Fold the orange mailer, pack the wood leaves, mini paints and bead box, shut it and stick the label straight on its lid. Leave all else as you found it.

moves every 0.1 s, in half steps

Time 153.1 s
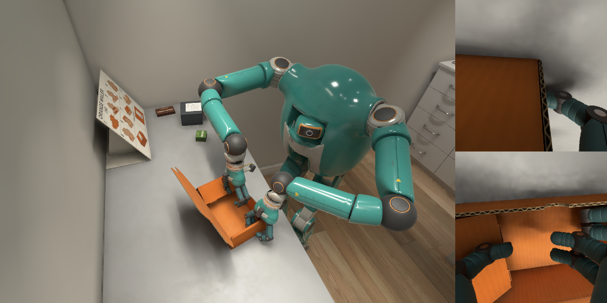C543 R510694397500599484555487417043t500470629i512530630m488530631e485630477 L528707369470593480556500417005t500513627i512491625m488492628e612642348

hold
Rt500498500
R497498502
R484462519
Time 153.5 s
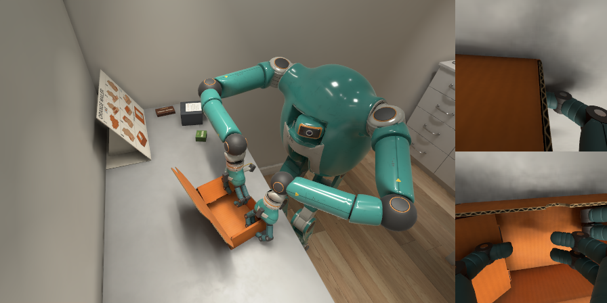C543 R510694398500599484555487418043t500470629i512530630m488530631e485629477 L528707369470593480556501417005t500513627i512491625m488492628e612642348

R470418540499500498500
R458402557498500497500t500498500
R452412566496500495500
R443442581494500495500e474468605
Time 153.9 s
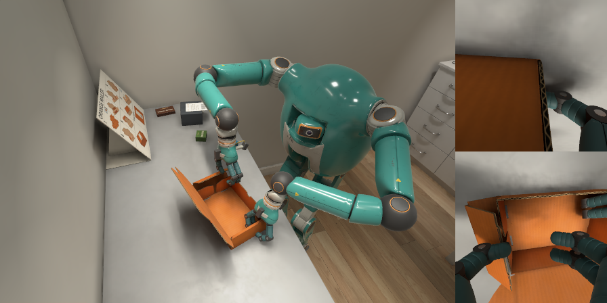C543 R502675410502598482554484418045t500468629i512530630m488530631e479620491 L528707369470593480556500417005t500513627i512491625m488492628e612642348

R434474595494500495500e479480621
R429500602492500493500t500501500
R432516599492500493500
R443552581487500490500
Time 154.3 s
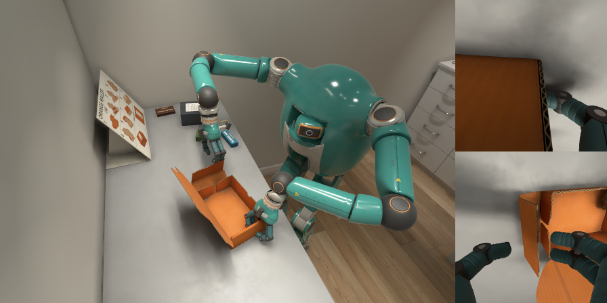C543 R488673431506597476554477419045t500468629i512530630m488530631e476619519 L528707369470593480556500417005t500513627i512491625m488492628e612642348

R461584552482500486500
R489590508478500484500
R515572466478500484500
R529538445483500488500e496530478
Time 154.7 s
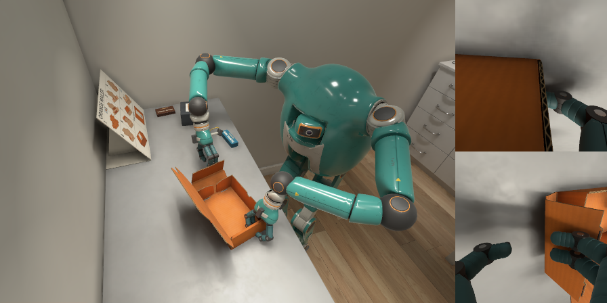C543 R485689434516591461550458424044t500468629i512530630m488530631e477628531 L528707369470593480556500417005t500513627i512491625m488492628e612642348

R534506442488500491500
R535490443491500494500
R535492443491500494500
R540504437i500501501
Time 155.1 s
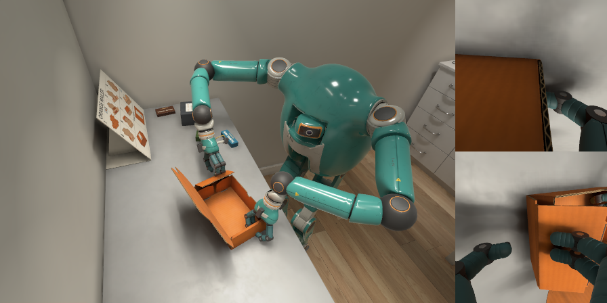C543 R493689422522586454548450428044t500468629i512530630m488530631e476632523 L528707369470593480556500417005t500513627i512491625m488492628e612642349

R545518431504500502500
R537528447522498516500
R521532471540498530500i500502501e508476388
R509528486549498535500e517466380
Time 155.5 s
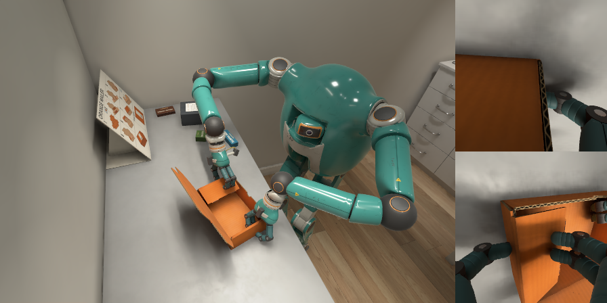C543 R501694412512594468553466422045t500468629i512531630m488530631e476632503 L528707369470593480556500417005t500513627i512491625m488492628e612642349

R504524489551500534500i500501501
R502518493534500522500
R499508496512500509500t500500501m500499499
R499504498t500503500i500498499m500497499
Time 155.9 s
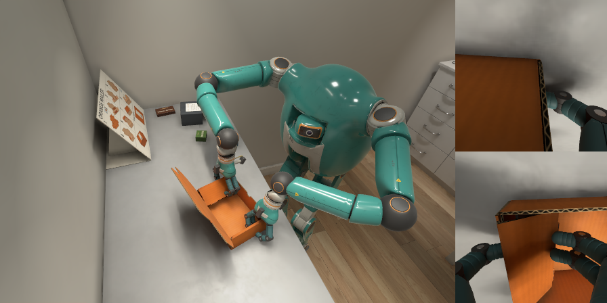C543 R501697411496600491556495418047t500466629i512532631m488530631e480628487 L528707369470593480556500417005t500513627i512491625m488492628e612642348

Rt500506499i500495498m500496498
Rt500509498i500493498m500494498
R500508497504500502500t500514496i500489497m500491497
R500512497509500506500t500518493i500488496m500489496
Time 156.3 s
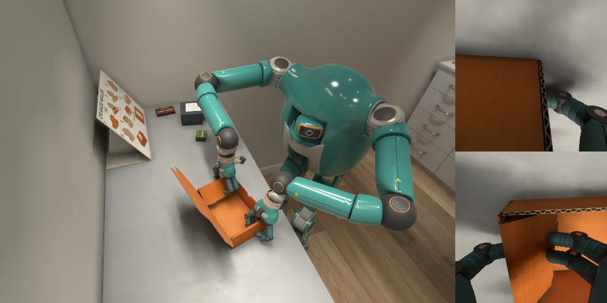C543 R500697412494600492556497417039t500469629i512527629m488524628e481628486 L528707369470593480556500417005t500513627i512491625m488492628e612642348

R501516494509500506500t500516494
R502520493508498504500t500517494i500491498m500491498
R504524495507498502500t500517495
R505526494507498502500t500516495i500495501m500494500
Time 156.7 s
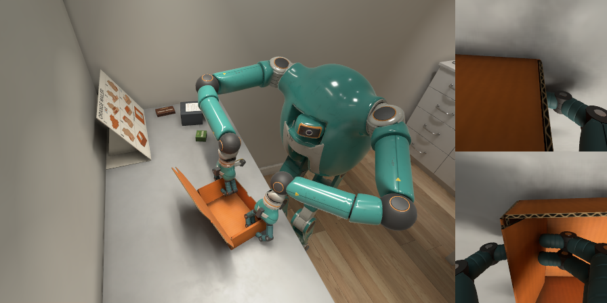C543 R499700413490599499556505417021t500477626i512516626m488514625e482629483 L528707369470593480556500417005t500513627i512491625m488492628e612642348

R505524494507498502500t500516495i500493499m500493500
R505524494508498504500m500494499
R504524495i500494498
R505522496
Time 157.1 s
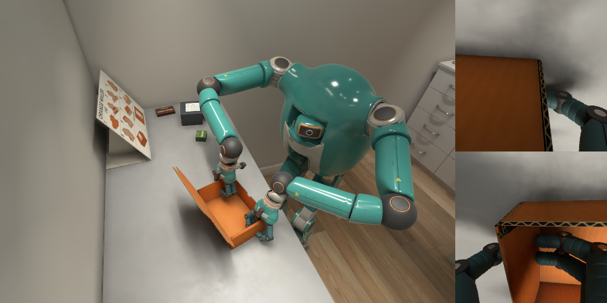C543 R499702414486599504556511418015t500480626i512513626m488512626e483629480 L528707369470593480556500417005t500513627i512491625m488492628e612642348

R503520498498500497500
R503520498495500494500
R503518498491498492500
R502516499488498491500
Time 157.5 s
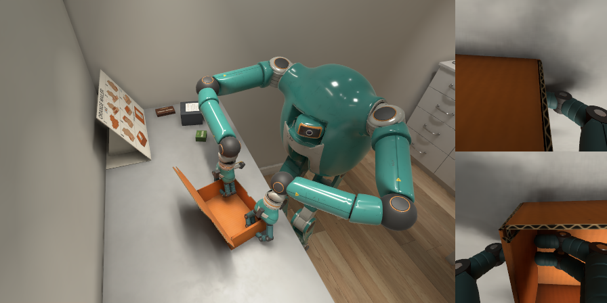C543 R498704414489599500556506417012t500482625i512512626m488511625e482630483 L528707369470593480556500417005t500513627i512491625m488492628e612642348

R500512500488498491500t500515496i500493499m500492499
R498510501490500490500t500514495i500492498m500491498
R500510500491500492500t500514495i500491497m500490497
R500510500491498492500i500491496m500490496
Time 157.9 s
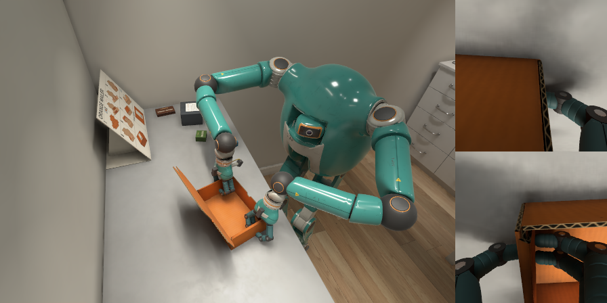C543 R498704415494600493556497417008t500485626i512511627m488511627e479631489 L528707369470593480556500417005t500513627i512491625m488492628e612642348

R498510501492498493500t500512495m500490495
Ri500491495
R498510501499500496500
R498510501
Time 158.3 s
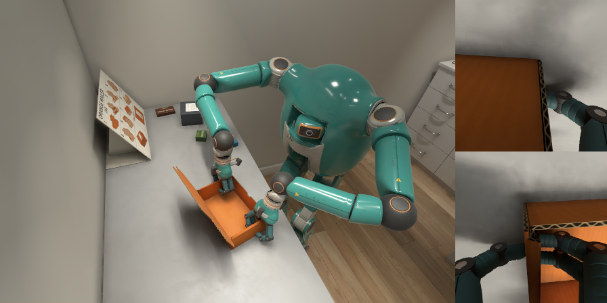C543 R498704415497599488556492418006t500487625i512511628m488511628e479632492 L528707369470593480556500417005t500513627i512491625m488492628e612642348

hold
R498510501t500509496m500489494
hold
hold
L503512500t500495498i500502501m500504499
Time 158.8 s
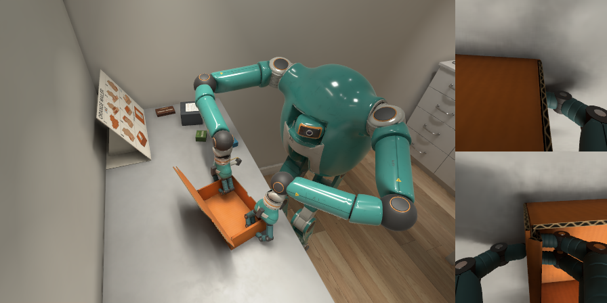C543 R498704415497599488556492418006t500487625i512511628m488511628e479632492 L528707369470593480556500417005t500513627i512491625m488492629e612642348

Rt500508497 L503500500t500499500i500501500m500501500
L502498499t500502500i500499500m500499500
Lt500503499i500498499m500497499
Lt500504500i500496499m500496499
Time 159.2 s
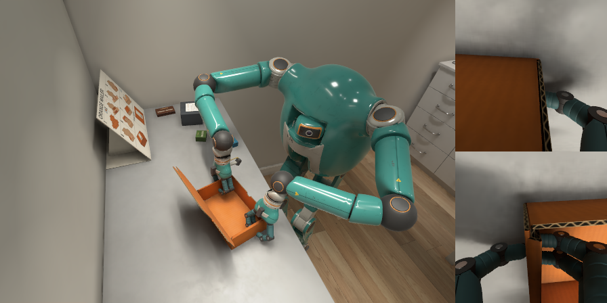C543 R498704415497599488556492418006t500487625i512510628m488510628e478632493 L528707369471593480556500417008t500515628i512490626m488490629e612642348

Rt500510498i500490495m500488494 L500498500t500507500i500492501m500490500
L500472500t500514502i500480504m500482502
L500438500t500518506i500480508m500478507
Rt500509498 L499412498t500514506i500484507
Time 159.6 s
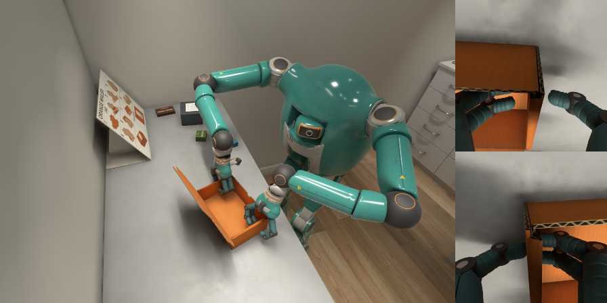C543 R498703415497599489556492418005t500488626i512510629m488510629e479632493 L528697369470593480556500417044t500532632i512471632m488470633e612638348

R500512503498500501500t500508498i500491494m500489493 L494402502503502500500i500491505
R500510503497500510500t500507499i500492495m500490494 L474410515514506502500t500503502i500496503
R498510504496502518500 L449428529530510503500
R498510504491502522500t500506499i500493496e499492498 L426450541542516506500i500499501
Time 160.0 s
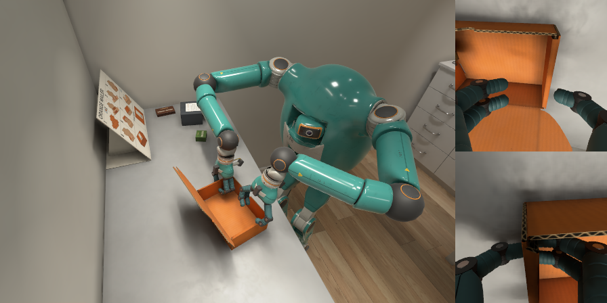C543 R498704415487598486556495418005t500487628i512510628m488509629e479631492 L521678374467594496551514415055t500537635i512464636m488465635e609630348

R496510505490500523500m500491495e500494500 L415468550548518507500
R496508505491500522500t500505499i500494498m500492495 L411476552549518508500
R498508504492500519500i500495498m500493495 L410474553547520509500
R498508504494500512500 L413484558546518511500
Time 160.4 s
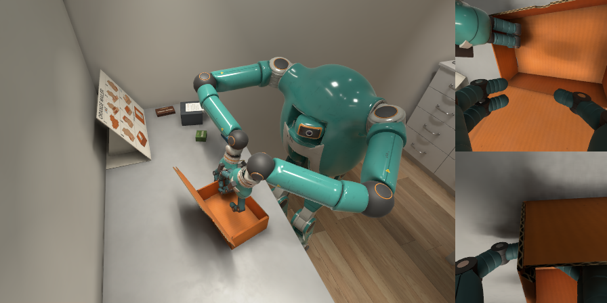C543 R497704415473594480557498418004t500487628i512509627m488509629e479630491 L504673384464589530539543418055t500537635i512464636m488464635e596635353

Rt500504498i500496499 L418490564540516513500
Rt500504499i500497500m500494496 L428504577528514514500e446530541
R498508504500500500500 L438516587518510517500e456530538
Rt500503499 L443520591514508519500e462536539
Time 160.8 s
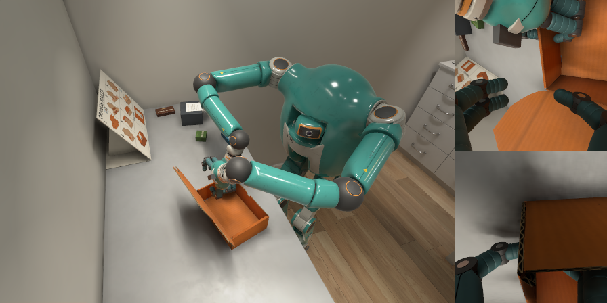C543 R497704415471593478557498418005t500487628i512509628m488509628e479630491 L486673404459574554523565428055t500537635i512464636m488464635e584641363

L447522585514508519500e466536541
R500508503503500500500 L464540555508504511500
R500510503504500502500 L485550524
R500514503504500502500 L498544504
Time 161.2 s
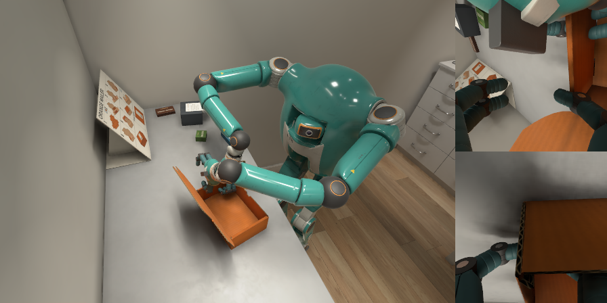C543 R497704415470593480557500418005t500487628i512509628m488509628e479630490 L479680414456568558516570430055t500537635i512464636m488464635e578648369

R498516504504500502500 L500532497
R498516504504500502500t500504499 L500530500t500502501
R498518504506500501500t500505499 L498536501t500505502
R500520503t500507499i500496499m500493497 L500540503t500508503
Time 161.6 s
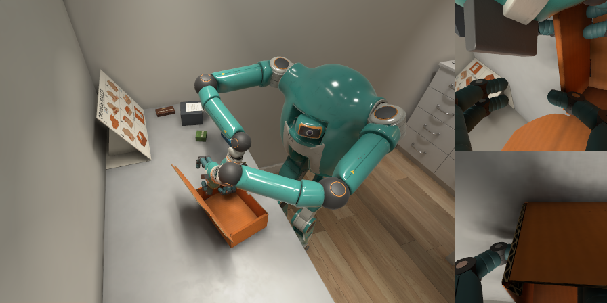C543 R497705415468593482557504418005t500486628i512509628m488508627e480630489 L479683414455568557516569430046t500527631i512464636m488464635e579650370

R500522503t500508498m500493497 L501540502t500512504
Rt500508497i500495498 L501536502t500516506
Lt500520507
Lt500523508
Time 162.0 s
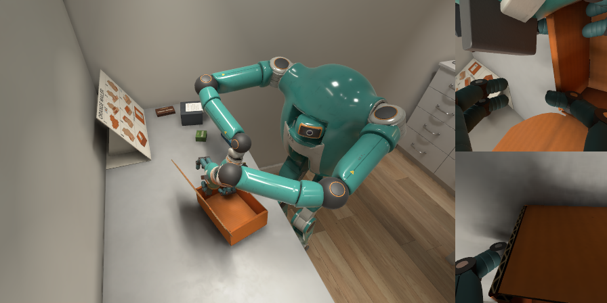C543 R497706416468593482557504418005t500486628i512509628m488508627e480631488 L479684414455569557516569429044t500526629i512464636m488464635e579651370

Lt500525508
Lt500527507
L503534500t500527506
Lt500527504
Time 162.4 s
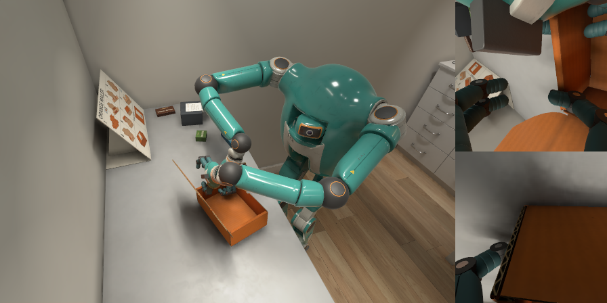C543 R497706416468593482557503418005t500486628i512509628m488508627e480631488 L479683414455569557516569429048t500530631i512464636m488464635e579650370

Lt500527503
Lt500526503
R500510503t500506498i500497499m500495498 L502530499t500525503
R498504504498500497500t500501500i500499500m500498500 L500494497
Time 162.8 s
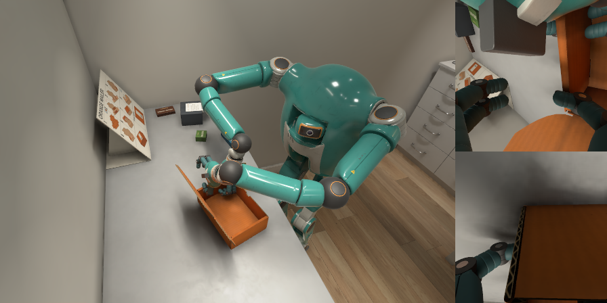C543 R497706415468593482557503418005t500486628i512509628m488508627e480631488 L480682414455570556516568429055t500537630i512464636m488464635e579650370

R498498504495500494500t500499500i500501500m500501500 L508460487505500496500
Rt500497500i500503500m500502500 L528444451498496491500t500515501
Rt500496500i500504499m500503499 L553444417489494486500t500494501e538446454
Rt500495500i500505500m500505500 L572462406481496482500t500485502e544442452
